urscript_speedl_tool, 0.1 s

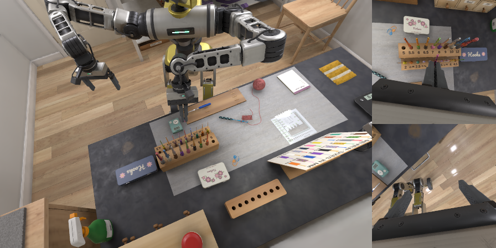R -419 582 525, 0 100 0, -100 0 6, 110. L -68 607 359, -2 88 -48, -99 -9 -12, 3. Base. Camera 835, -9 87 48, 99 10 0

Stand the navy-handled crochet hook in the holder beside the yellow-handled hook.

speedl(in_tool([0.000, 0.000, 0.000, 0.00, 0.00, 0.00]), a=5) # right
rq_move(0) # right
speedl(in_tool([0.002, 0.249, 0.069, -0.08, 0.78, 0.23]), a=5) # left
rq_move(254) # left
set_base([0.000, 0.000, 0.00])
